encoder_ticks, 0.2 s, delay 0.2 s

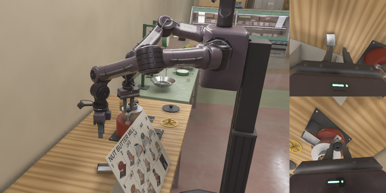R joints 104 -10 -127 73 -55 23 -138, 494 72 197, 0 0 -100, 71 70 1, 27. L joints 95 45 -118 78 -66 8 -41, 542 319 173, 0 0 -100, 25 -97 0, 30. Torso joints 819. Base. Camera 98 1282 780, 23 -90 -37, -97 -26 3
3230,1933,602,2878,1425,2315,476,27,3128,2562,704,2940,1293,2141,1579,30,819,0,0,2048

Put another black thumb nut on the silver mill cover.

3209,1934,612,2863,1411,2300,537,0,3128,2561,704,2940,1293,2141,1579,30,819,0,0,2048
